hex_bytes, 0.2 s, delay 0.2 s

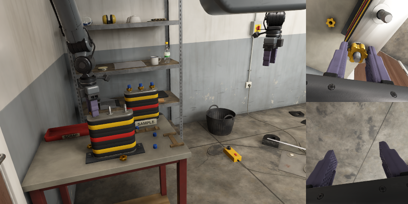R 580 225 1074, 0 100 0, 71 0 71, 76. L -275 349 831, 0 100 0, 58 0 -82, 34. Base. Camera 573, -2 36 93, 100 5 0

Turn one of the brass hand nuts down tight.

8008008008008008003157FD7FD8038008008007B3800800800
